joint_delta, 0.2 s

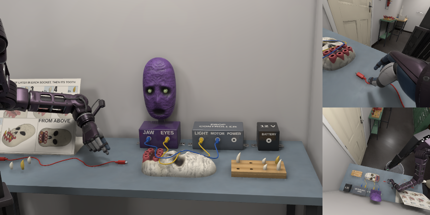R joints 46 4 104 81 -97 -73 140, 147 -503 857, -27 -47 -84, -86 51 0, 15, tips 13 20 105, 13 58 106, 6 37 62, -8 34 56, -18 33 50. Torso joints 786. Base. Camera -1090 -23 1390, 83 -48 -28, -51 -86 -5

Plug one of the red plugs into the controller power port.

R505532525466480514514501t500500500i500500499m500500499l500500499 B500500500
